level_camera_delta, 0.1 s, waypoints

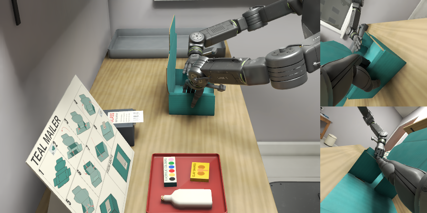R 133 698 1550, 1 88 -48, -20 -47 -86, 23, tips 41 88 63, 22 120 81, 3 127 88, -15 122 82, -34 104 71. L 97 674 1310, -25 97 9, -12 6 -99, 18, tips 12 -24 103, 18 -55 106, 3 -54 105, -10 -54 101, -24 -51 92. Camera 719, -1 46 89, 100 3 0

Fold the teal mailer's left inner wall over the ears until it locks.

R501509499501500497501t501499501i500500500m500503496r500500500l499494506 L497502497502500500484t502482494i499520492m501510496r500500500l500501500
